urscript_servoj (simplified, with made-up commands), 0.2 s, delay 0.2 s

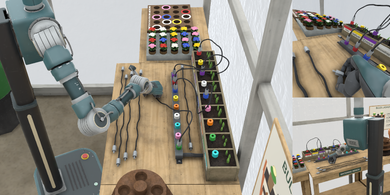R joints 12 42 -38 102 36 -43 40, 491 -107 -4, -3 38 -92, 100 10 0, 6, tips 18 31 106, 18 60 108, 6 43 74, -10 41 67, -22 39 60. Torso joints 763. Base. Camera -40 -1353 1192, 28 69 -67, 92 -40 -3
servoj([0.2084, 0.7270, -0.6625, 1.7883, 0.6269, -0.7544, 0.7021])
rq_move(239)
set_thumb([0.018, 0.031, 0.106])
set_index([0.018, 0.060, 0.108])
set_middle([0.006, 0.043, 0.074])
set_ring([-0.010, 0.041, 0.067])
set_little([-0.022, 0.039, 0.060])
set_torso([0.763])
set_base([0.000, 0.000, 0.0000])

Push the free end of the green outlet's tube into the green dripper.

servoj([0.2194, 0.7665, -0.6448, 1.8494, 0.6609, -0.7984, 0.7134])
rq_move(255)
set_thumb([0.019, 0.045, 0.099])
set_index([0.020, 0.047, 0.100])
set_middle([0.007, 0.043, 0.070])
set_ring([-0.010, 0.041, 0.062])
set_little([-0.021, 0.040, 0.056])
set_base([0.000, 0.000, -0.0002])
